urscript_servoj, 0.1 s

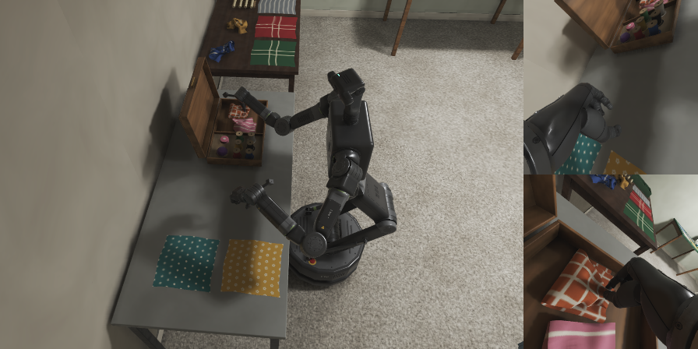R joints 52 2 38 64 -59 -85 55, 534 -516 839, 0 0 -100, -7 -100 0, 0, tips 15 40 125, 16 53 126, 7 45 63, -10 43 56, -22 42 51. L joints 47 61 -37 111 78 -71 -6, 458 252 952, 0 0 -100, -71 71 0, 22, tips 15 -21 125, 15 -72 126, 7 -44 74, -10 -40 66, -21 -39 59. Torso joints 292. Base. Camera 288 1175 2336, 6 -62 -78, -100 -7 -2
servoj([0.9051, 0.0288, 0.6631, 1.1189, -1.0293, -1.4783, 0.9651]) # right
rq_move(255) # right
set_thumb([0.015, 0.040, 0.125]) # right
set_index([0.016, 0.053, 0.126]) # right
set_middle([0.007, 0.045, 0.063]) # right
set_ring([-0.010, 0.043, 0.056]) # right
set_little([-0.022, 0.042, 0.051]) # right
servoj([0.8259, 1.0565, -0.6525, 1.9458, 1.3644, -1.2318, -0.1095]) # left
rq_move(196) # left
set_thumb([0.015, -0.021, 0.125]) # left
set_index([0.015, -0.072, 0.126]) # left
set_middle([0.007, -0.044, 0.074]) # left
set_ring([-0.010, -0.040, 0.066]) # left
set_little([-0.021, -0.039, 0.059]) # left
set_torso([0.292])
set_base([0.000, 0.000, 0.0000])

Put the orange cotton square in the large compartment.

servoj([0.8955, 0.0269, 0.6711, 1.1201, -1.0183, -1.4671, 0.9701]) # right
set_thumb([0.019, 0.069, 0.111]) # right
set_index([0.022, 0.024, 0.111]) # right
set_middle([0.007, 0.044, 0.063]) # right
set_ring([-0.011, 0.044, 0.055]) # right
rq_move(197) # left
